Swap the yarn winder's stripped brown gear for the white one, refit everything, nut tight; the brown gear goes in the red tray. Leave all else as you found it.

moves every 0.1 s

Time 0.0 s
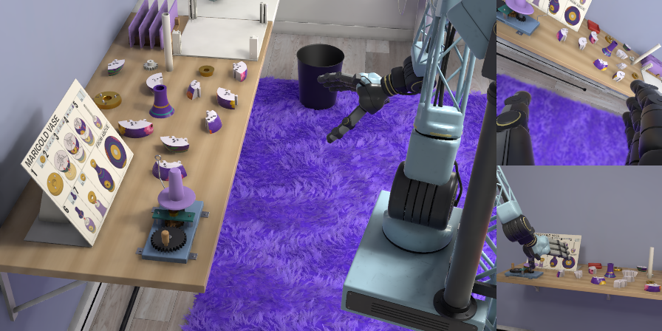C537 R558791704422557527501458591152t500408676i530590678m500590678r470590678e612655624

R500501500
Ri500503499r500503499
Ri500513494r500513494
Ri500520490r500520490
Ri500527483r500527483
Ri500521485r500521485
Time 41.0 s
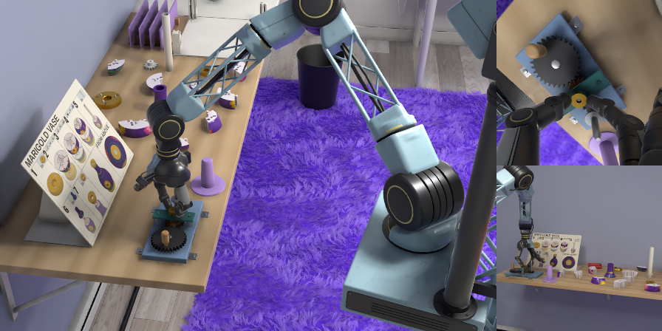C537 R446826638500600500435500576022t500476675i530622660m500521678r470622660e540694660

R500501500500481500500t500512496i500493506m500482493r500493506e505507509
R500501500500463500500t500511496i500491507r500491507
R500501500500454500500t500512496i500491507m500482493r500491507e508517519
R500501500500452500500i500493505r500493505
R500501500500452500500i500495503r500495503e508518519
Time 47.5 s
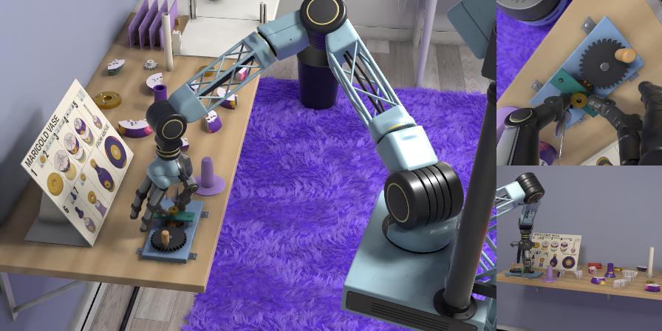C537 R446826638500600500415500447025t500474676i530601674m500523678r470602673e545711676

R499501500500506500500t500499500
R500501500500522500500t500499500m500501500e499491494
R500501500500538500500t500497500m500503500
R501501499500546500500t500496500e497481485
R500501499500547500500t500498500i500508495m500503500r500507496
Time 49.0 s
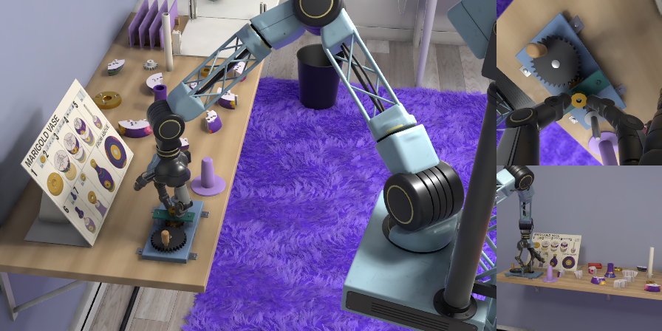C537 R446826638500600500434500575022t500476676i530622660m500521678r470621660e540695661

R500501500500466500500i500493506r500492506
R500501500500455500500t500512496i500492506m500481493r500492506e508517519
R500501500500453500500i500492506r500492506
R500500500500453500500i500492505r500492505e508518519
R500500500500452500500t500512496i500492505r500492505
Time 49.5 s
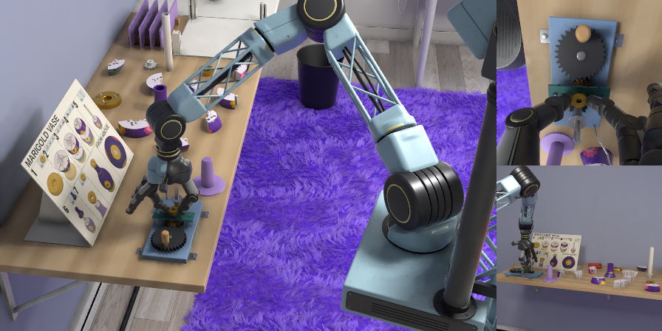C537 R446826638500600501400500506021t500476675i530609669m500520678r470609669e543703669

R500501500499453500500i500492505r500492505e506518516
R500501500500457500500i500492505r500492505e505516514
R500501500500464500500t500509497i500496502m500487495r500495502
R500501500500476500500t500502499i500502499m500496499r500502499
R500500500500489500500t500499500i500505497m500501500r500506497
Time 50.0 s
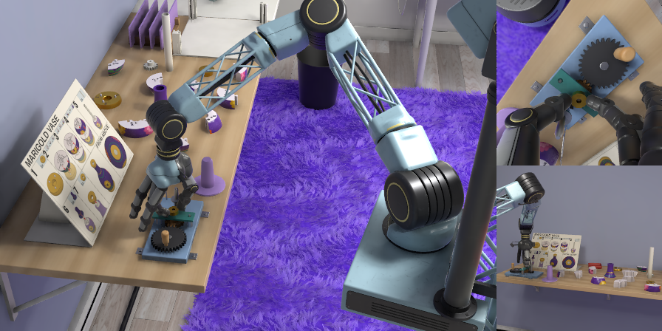C537 R446826638500600500415500448022t500476675i530603672m500521678r470603673e545711676

R500500500500499500500i500505497r500505497
R500501500500508500500t500499500
R500501500500524500500t500499500m500501500e499491493
R500501500500538500500t500496500m500503500
R500501500500546500500t500495500m500504500e497481485
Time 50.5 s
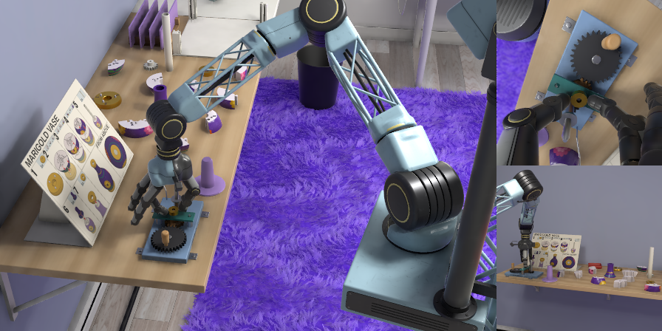C537 R446826638499600500402500482029t500472676i530607670m500524678r470606670e545708673

R500501500500548500500
R500501499500548500500t500499500i500507495r500508495e496480484
R500500500500547500500i500512492m500501500r500513491
R500501500500546500500i500516488m500498500r500517488e496482483
R501501500500540500500t500504500m500495500
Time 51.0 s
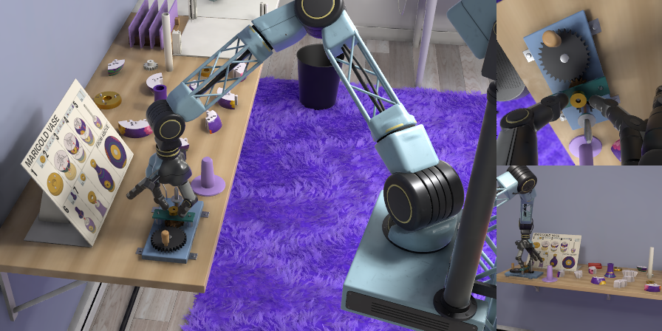C537 R446826638500600500420500560032t500470676i530622660m500526678r470621660e542698665

R501501499500531500500t500507500m500495500
R500500500500518500500t500504500m500495500
Rt500504500m500495500
Rt500501500m500497499
Rt500506498i500500499m500491496r500497503
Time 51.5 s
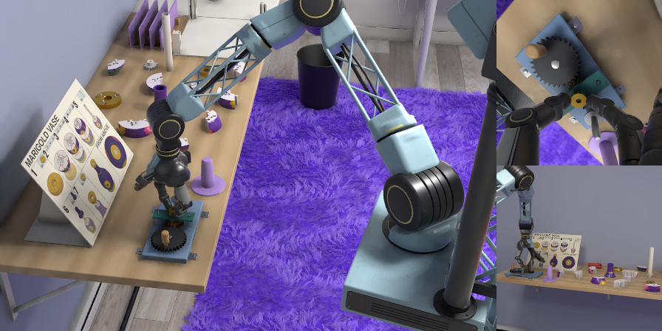C537 R446826638500600500436500576023t500475676i530622659m500521678r470624657e540695661

Rt500510496i500496503m500484493r500493506
R500501500500491500500t500512496i500493506m500482493e504503506
R500501500500473500500i500494505r500492506
R500501500500458500500t500512496i500495504m500482493r500492506e508515517
R500501500500453500500i500495503r500492506
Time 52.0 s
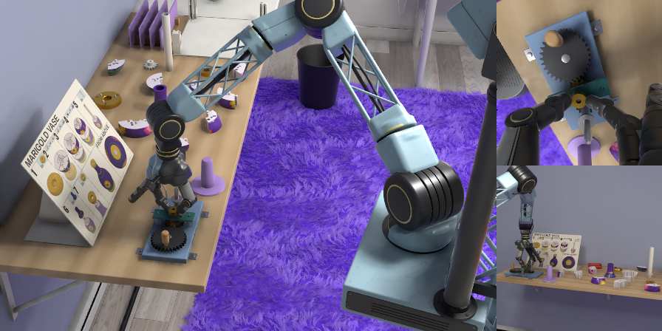C537 R446826638500600500410500545020t500476675i530611668m500520678r470613666e542699665

R500500500500453500500r500492505e508518519
R500501500500452500500i500499501r500492505
R500501500499452500500r500493504e507518517
R500500500500455500500r500493504e506517514
R500501500500460500500t500510496i500502498m500484494
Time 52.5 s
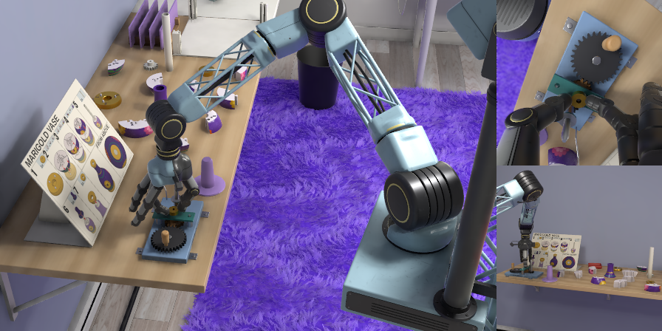C537 R446826637500600500406500466020t500476675i530606671m500520678r470602673e545708674

R500501500500471500500t500505499i500501500m500493498r500499500
R500501501500484500500t500499500i500499500m500499500r500504498
R500501501500496500500m500501500
R500501500500503500500t500499500i500500501
R500501500500517500500t500499500i500497502m500500499e499493496
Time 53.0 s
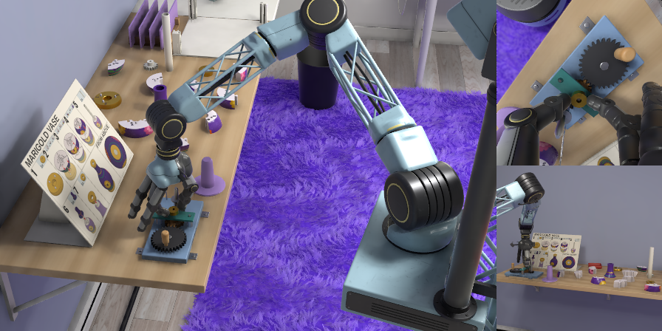C537 R446826638500600500413500450024t500475676i530606672m500522678r470605672e545711676

R500501500500533500500t500498500i500499500m500501500
R500501500500545500500t500496500m500504500e497481486
R500501499500548500500
R500500500500548500500t500498500e497481484
R500500500500547500500i500511493m500502500r500509494
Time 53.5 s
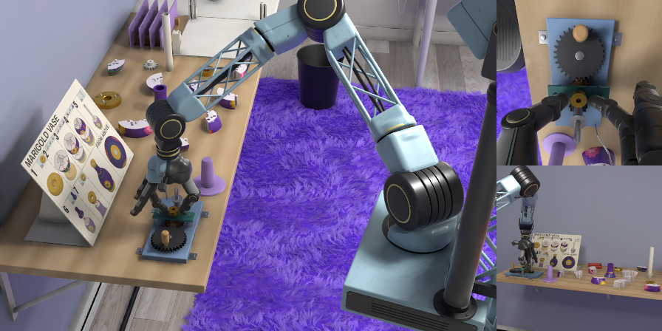C537 R446826638500600500403500526032t500471676i530599676m500526678r470605671e543703669

R501501500500547500500i500519487r500513491e496481483
R500501500500543500500t500503500i500525482m500496500r500518486
R500501499500535500500t500504500m500495500e498486487
R500500500500523500500t500504500m500495500r500507494
R501501500500511500500t500504500m500495500
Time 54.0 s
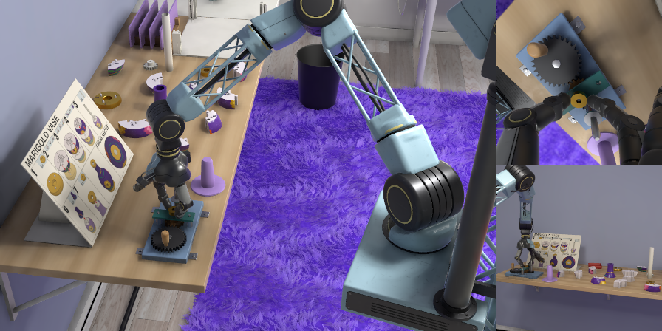C537 R446826638500600500435500576025t500474676i530622659m500522678r470624657e541696662

Rt500499500m500499500
Rt500504499i500501499m500493498r500498502
R500501500500489500500t500509497i500497503m500486495r500493506
R500501500500471500500t500513495i500493506m500481492r500493506e505509511
R500501500500457500500t500511496i500491507r500492506
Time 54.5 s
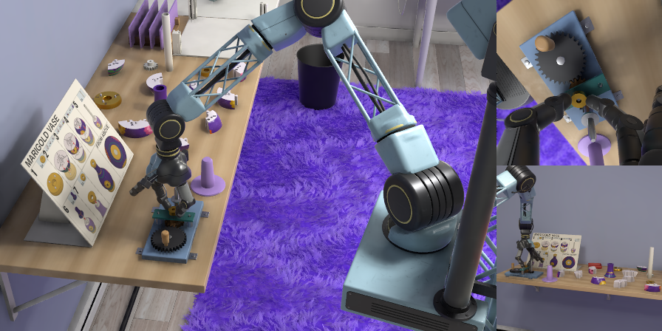C537 R446826638500600500419500558021t500476675i530618663m500520678r470619662e541697664

R500501500500452500500t500512496i500491507m500481493r500492506e508518519
R500500500500452500500i500493505r500492506
R500501500500452500500i500494504r500492505e507519518
R500501500500453500500r500492505
R500501500500456500500i500496502r500492505e506517515
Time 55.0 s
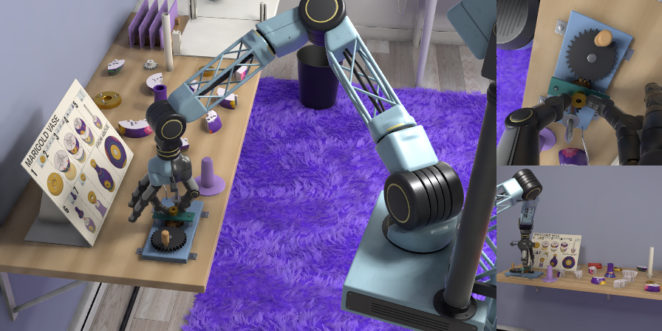C537 R446826638500600500402500478021t500476675i530608670m500520678r470606671e544707672

R500501500500461500500t500510497i500497502m500484494r500493504
R500501500500472500500t500504499i500500501m500493498r500499500
R500501500500485500500t500499500i500502499m500499500r500505497
R500501500500496500500m500501500
R500501500500504500500t500499500i500502498
